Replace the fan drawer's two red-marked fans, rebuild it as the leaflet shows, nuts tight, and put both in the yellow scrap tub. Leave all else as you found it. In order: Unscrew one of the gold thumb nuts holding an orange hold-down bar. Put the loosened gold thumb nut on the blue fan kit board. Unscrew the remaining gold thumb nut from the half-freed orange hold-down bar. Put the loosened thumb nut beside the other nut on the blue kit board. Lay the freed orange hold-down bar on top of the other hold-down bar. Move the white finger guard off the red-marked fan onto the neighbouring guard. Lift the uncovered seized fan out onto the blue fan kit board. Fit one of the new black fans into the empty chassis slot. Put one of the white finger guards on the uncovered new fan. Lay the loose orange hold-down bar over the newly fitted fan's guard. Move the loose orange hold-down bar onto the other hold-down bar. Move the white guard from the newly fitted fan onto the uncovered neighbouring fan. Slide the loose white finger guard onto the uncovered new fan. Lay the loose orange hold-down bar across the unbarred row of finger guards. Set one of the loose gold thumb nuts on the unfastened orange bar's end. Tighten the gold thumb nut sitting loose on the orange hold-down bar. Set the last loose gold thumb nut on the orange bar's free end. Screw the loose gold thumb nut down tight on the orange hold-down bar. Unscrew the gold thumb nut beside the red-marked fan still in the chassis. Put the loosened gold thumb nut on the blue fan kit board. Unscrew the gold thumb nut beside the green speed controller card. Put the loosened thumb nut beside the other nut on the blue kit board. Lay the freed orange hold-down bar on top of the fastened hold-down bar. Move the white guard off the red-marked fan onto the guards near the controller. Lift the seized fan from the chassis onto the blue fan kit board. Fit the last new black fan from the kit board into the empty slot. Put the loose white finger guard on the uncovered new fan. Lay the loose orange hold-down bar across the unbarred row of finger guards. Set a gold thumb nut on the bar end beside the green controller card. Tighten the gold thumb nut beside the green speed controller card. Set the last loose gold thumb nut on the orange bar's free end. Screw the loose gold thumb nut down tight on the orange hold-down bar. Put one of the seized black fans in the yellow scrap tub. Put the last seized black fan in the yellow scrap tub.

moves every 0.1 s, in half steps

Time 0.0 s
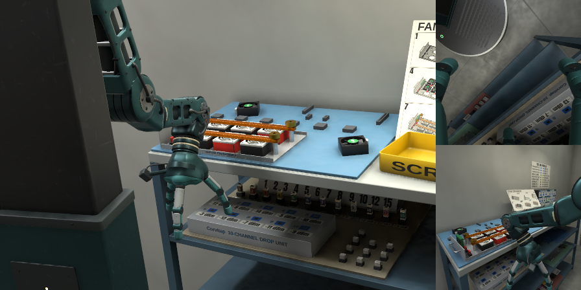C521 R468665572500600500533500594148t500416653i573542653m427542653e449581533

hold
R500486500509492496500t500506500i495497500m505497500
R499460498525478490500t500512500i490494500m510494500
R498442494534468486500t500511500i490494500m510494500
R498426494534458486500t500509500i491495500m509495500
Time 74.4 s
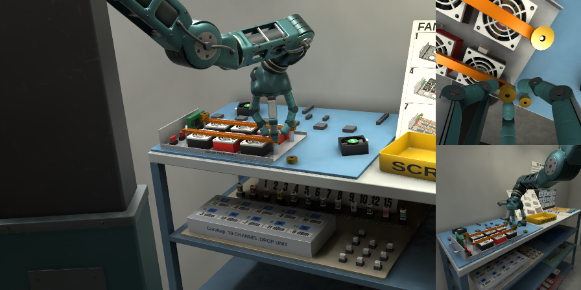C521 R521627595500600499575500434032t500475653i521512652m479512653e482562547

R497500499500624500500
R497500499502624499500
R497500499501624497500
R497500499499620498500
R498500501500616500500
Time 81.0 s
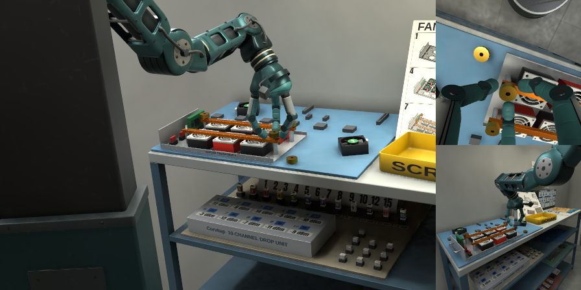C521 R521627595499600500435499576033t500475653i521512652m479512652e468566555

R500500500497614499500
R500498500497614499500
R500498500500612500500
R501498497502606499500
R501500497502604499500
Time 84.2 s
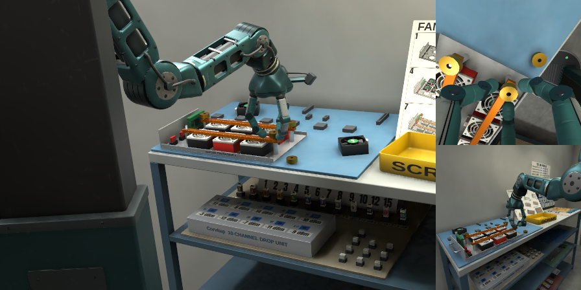C521 R521627595499600500443500418033t500475653i522513653m478512652e461576537

hold
R502500499497498499500t500505500i495497500m504498500
R502500499497496499500
Rt500506500i495497500m504498500
R500498500500496500500t500506500i494497500m504498500
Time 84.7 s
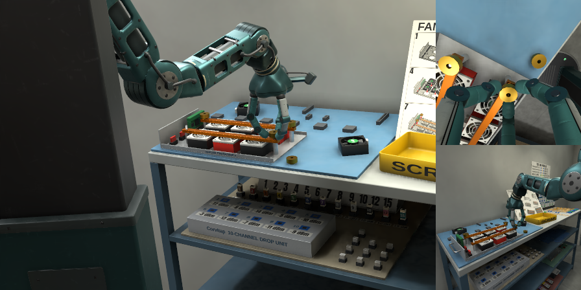C521 R521627595500600499445499417024t500480653i517510653m482511652e462576537

R500498500500492500500t500501500i495497500m504498500
R500500500500484500500i499499499m502499500
R500500500500448500500t500506497i492496496m506496497
R500500500501408502500t500512494i487492492m512493493
R500500500501384502500t500516493i482490490m516490491
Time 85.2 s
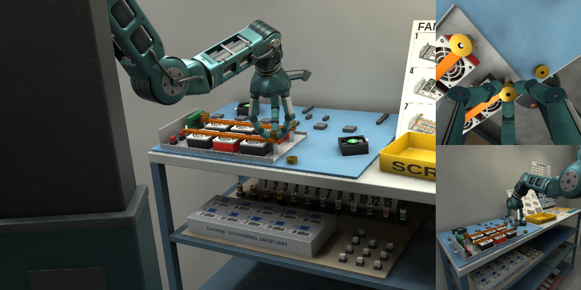C521 R521627595500600499489499401020t500482652i516509653m484509652e465575537

R502500499501376502500
R502498499500376500500t500514494
R503498501500376500500i483490490
R503498501501376502500
R503498501501376502500
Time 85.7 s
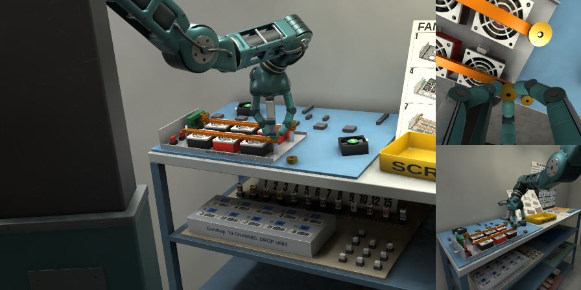C521 R521627595500600500585499447019t500482652i515509653m484509652e481563546

R503498501501380502500
R503498501498382501500
R501498502499380498500
R501498502500376496500
R500498500500376496500
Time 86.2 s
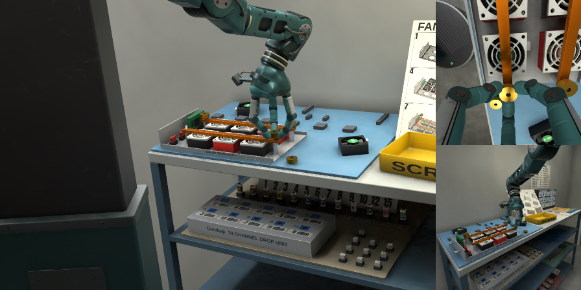C521 R521627595501600501587499550019t500482653i515509653m484509652e491541562

R501498502499376496500
R501498502497382499500e460524519
R501498502496392500500
R501498502496394500500
R501500502497386499500
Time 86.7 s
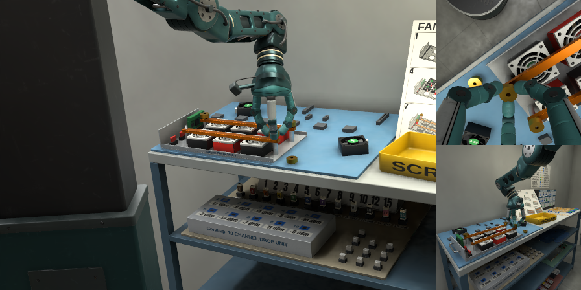C521 R521627595498600500503500600019t500482653i515509653m484509652e482547566

R501498502501380497500
R498498501501376497500
R500498500500374496500
R500498500500374496500
R500500500501374497500
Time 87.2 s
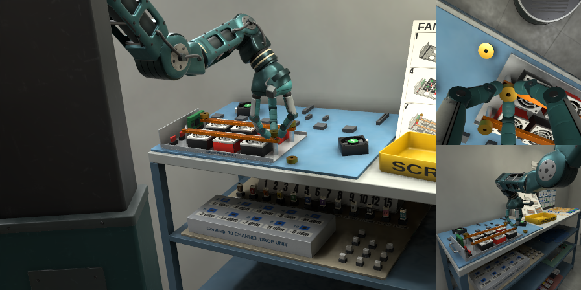C521 R521627595499600499412499547019t500482653i515509652m484509652e466567553

R500500500502376499500
R500500500502376499500
R500498500503378497500
R500498500503394497500
R502494499503438497500
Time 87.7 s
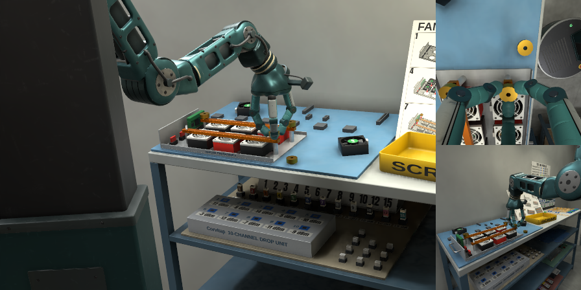C521 R521627595499600498413499450019t500482653i515509653m484509652e460576540

R502494499i484489490
R500494500i484489490
Ri484489490
Ri484489490
Ri484489490
Ri484489490
R500500500500498500500i484489490
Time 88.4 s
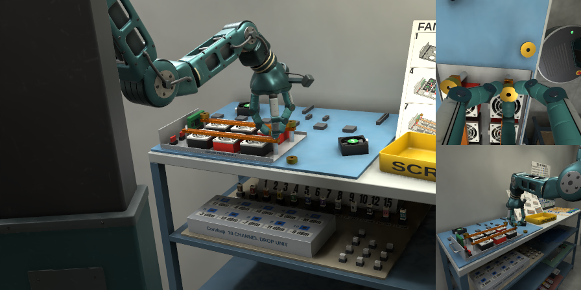C521 R521626595500600499415500447019t500482652i516509653m484509652e460576539

R503500501i484489491
R503498501500500500500i484489491
Ri484489491
Ri483488490
Ri483488490
Ri484488490
R502488499500502500500i484488490
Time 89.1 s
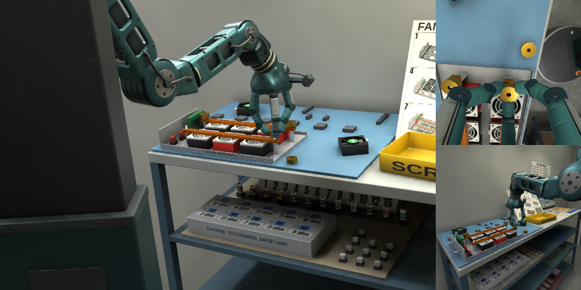C521 R521626595500600499415500447019t500482652i516509653m484509652e460576539

R504472499500506500500i484488490
R512470498500528500500i484488490
R520482497500554500500i484488490
R528494494500576500500i484488490
R535498491500590500500i484488490
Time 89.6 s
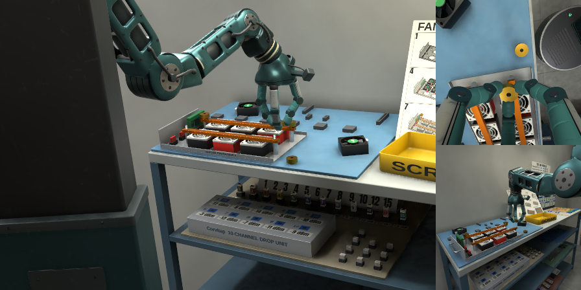C521 R525621594500600500402500479019t500482652i516509653m484509652e463574543

R540500491499598498500i484488490
R540500491499600498500i484488490
R534510494499590498500i484488490
R529526493499578498500i484488490
R519542495500552500500i484488490
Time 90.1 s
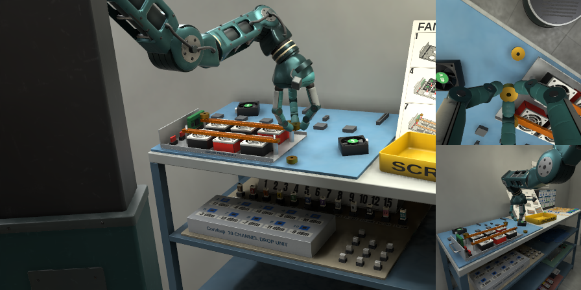C521 R534624592500600500418500558019t500482652i516509653m484509652e474563554

R509554496500526500500i484488490
R502556499500508500500i484488490
R500550500i484488490
R500538500i484488490
R500528500i484488490
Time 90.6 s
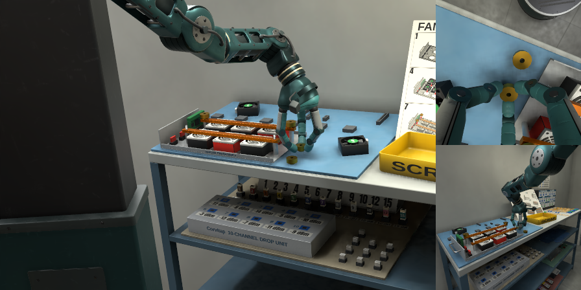C521 R536637591500600499426500567019t500482652i516509653m484509652e479556559

R500516500i484488490
Ri484488490
Ri484488490
R498500501i484488490
Ri484488490
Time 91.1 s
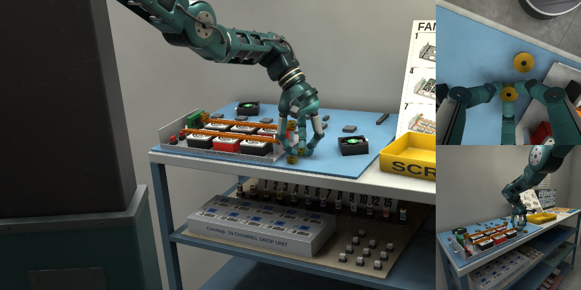C521 R536639591500600500426500567019t500482652i516509653m484509652e480554560

Rt501512494i485489491m514493492
Rt500505498i493495497m506497497
Rt500499500i501500500m500500501
Rt500499500m499501500
Rt500499500i501501500m499501500
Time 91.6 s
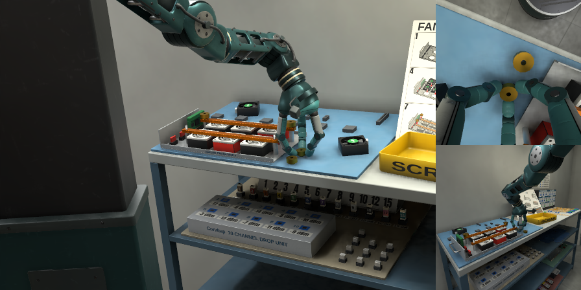C521 R536639591500600500426500567023t500480653i517510653m483510653e480554560

Rt500498499i501501499m498501499
Rt500496499i503502499m497502499
Rt500494500i506503500m494503500
Ri505503500m496502500
hold
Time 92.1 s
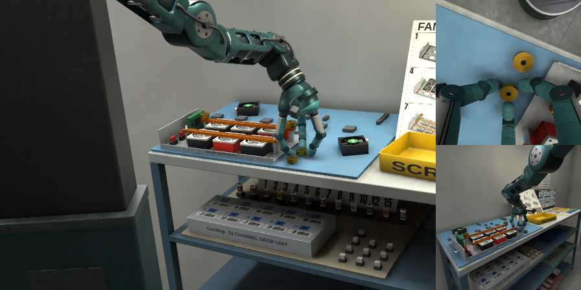C521 R536639591500600500426500567034t500475653i522513653m478513652e480554560

Rt500499500
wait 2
R500484500
R500460500
R500444500
R499438498
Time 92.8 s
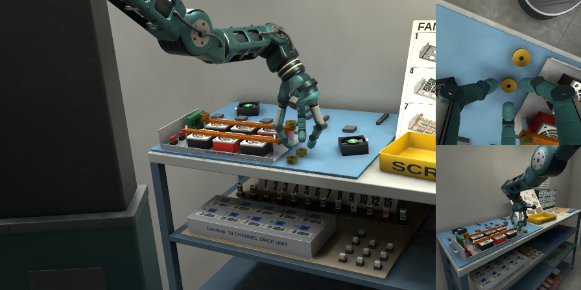C521 R536632591500600500426500567036t500474653i523513653m478513652e478558557

R500440500
R500446500
R500464500
hold
R500498500
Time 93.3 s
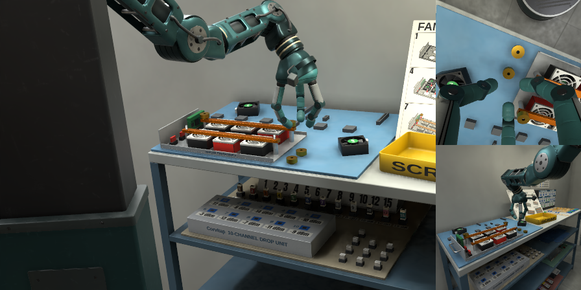C521 R536621591500600500426500567036t500474653i523513653m478513652e476560556

hold
Rm499500501
Rt500495501i504502501m495503502
Rt500479505i517510505m482511505
Rt500459504i535520504m465520504
Rt500451499i543525499m457525499
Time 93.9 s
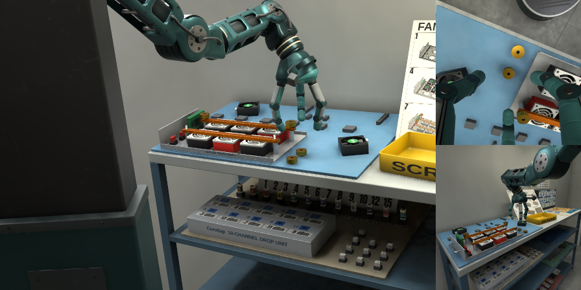C521 R536621591500600500426500567091t500444658i546527658m454527658e477560556

Rt500464495i534520495m466520495
Rt500479495
hold
Rt500496499
Rt500499500i500500499m501500499
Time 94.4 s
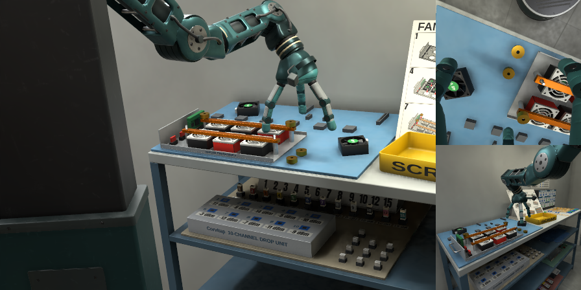C521 R536621591500600500426500567148t500415652i572542652m428542652e477560556

Rt500506502i495497502m506496502
Rt500513504i491495503m509495503
Rt500513504i491495503m509495503
Rt500513504i491495503m509495503
Rt500513503i491495502m509495502
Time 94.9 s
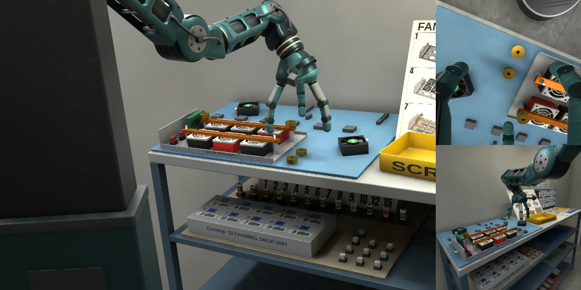C521 R536621591500600500426500567124t500431657i562536656m439535656e477560556

Rt500513503i491495502m509495502
Rt500510502i491495502m509495502
Rt500507501i491495501m509495501
Rt500504500i491495501m509495501
Ri491495501m509495501
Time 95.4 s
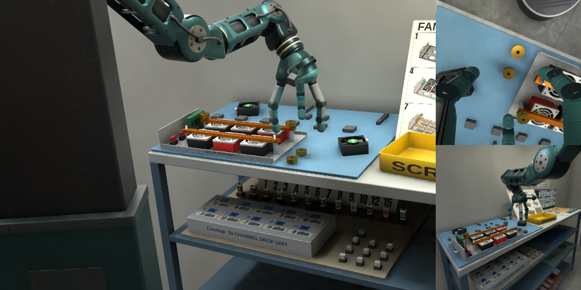C521 R536621591500600500426500567095t500444660i549528658m452528658e477560556

Rt500502499i491495500m509495500
Rt500504499i492495500m508496500
R498500501t500499498i503502499m497502499
R481500512500492500500t500491493i519511494m481511494
R454500526500478500500t500496494i515508494m485508494
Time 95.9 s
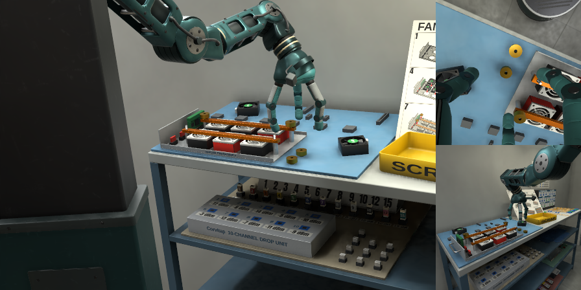C521 R534621592500600500424500565093t500444657i547527657m453527657e476561556

R428500540500464500500t500505495i506504495m494504495
R408500552500456500500t500512499i495497498m505497498
R400500557500452500500t500511500i491495500m510494500
R397500556500450500500t500511495i490494500m511494500
R401502555501452502500t500511491i490494500m511494500
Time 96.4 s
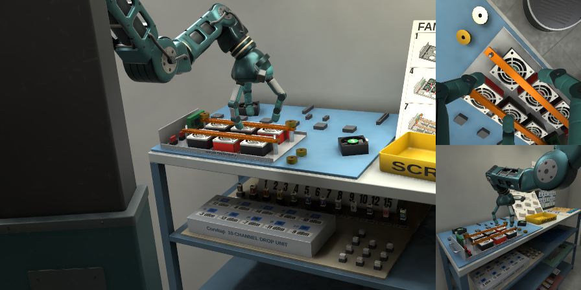C521 R509621606501600499404501527082t500457650i546527653m455526652e460569555

R405506553501454502500t500510489i490494498m510494496
R428518540501464502500t500511488i490494493m510494491
R458534524500478500500t500510492i490494489m510494487
R483532511i489494486m511494488
R494516502501498502500i490494490m509495492
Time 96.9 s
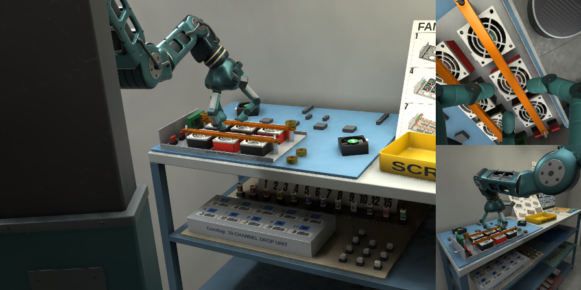C521 R495626614501600499400501505046t500472636i529517640m472516639e452571554

Ri496498495m503498497
Rt500501500i497498498m502499499
Rt500499503i498499499m502499499
R500510500t500495504i493496497m507496497
R501528497502500499500t500498500i498499500m501499500
